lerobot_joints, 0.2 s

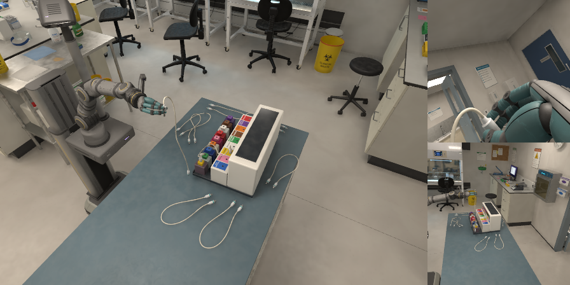R joints 1 23 -5 54 110 -17 -40, 694 -73 1409, 97 24 -9, 26 -91 32, 9, tips 12 29 104, 20 51 104, 5 50 105. Torso joints 527. Base. Camera 1193 -603 1977, -34 60 -72, 88 48 -1
{"j1.pos": 0.7, "j2.pos": 22.6, "j3.pos": -4.6, "j4.pos": 54.3, "j5.pos": 110.5, "j6.pos": -17.3, "j7.pos": -39.6, "grip.pos": 11, "thumb_x.pos": 12.2, "thumb_y.pos": 29.2, "thumb_z.pos": 103.6, "index_x.pos": 20.0, "index_y.pos": 50.5, "index_z.pos": 104.5, "middle_x.pos": 4.9, "middle_y.pos": 50.4, "middle_z.pos": 104.6, "t1.pos": 526.7, "forward.pos": 0.0, "left.pos": 0.0, "turn_left.pos": 0.0}

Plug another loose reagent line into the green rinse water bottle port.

{"j1.pos": -3.1, "j2.pos": 15.6, "j3.pos": 1.7, "j4.pos": 55.6, "j5.pos": 120.8, "j6.pos": -36.4, "j7.pos": -39.9, "grip.pos": 0, "thumb_x.pos": 14.2, "thumb_y.pos": 42.8, "thumb_z.pos": 99.0, "index_x.pos": 18.9, "index_y.pos": 44.1, "index_z.pos": 102.5, "middle_x.pos": 4.6, "middle_y.pos": 43.6, "middle_z.pos": 101.6, "t1.pos": 526.7, "forward.pos": 0.0, "left.pos": -0.1, "turn_left.pos": 0.0}
